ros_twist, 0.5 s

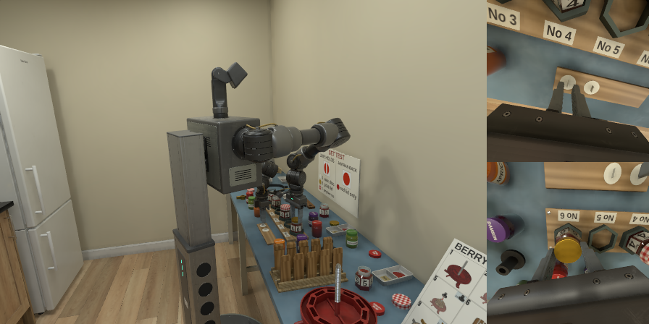R 389 -67 95, 0 0 -100, 6 100 0, 48. L 305 108 46, 0 0 -100, -31 -95 0, 16. Base. Camera -448 -1095 692, 46 86 -22, 87 -49 -5

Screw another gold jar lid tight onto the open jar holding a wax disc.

right_twist: {linear: {x: -0.001, y: 0.001, z: -0.006}, angular: {x: 0.00, y: 0.00, z: -1.70}}
right_gripper: {position: 0.036}
left_twist: {linear: {x: -0.002, y: -0.002, z: -0.034}, angular: {x: 0.00, y: 0.00, z: -0.09}}
left_gripper: {position: 0.016}
cmd_vel: {linear: {x: 0.000, y: 0.000}, angular: {z: 0.000}}
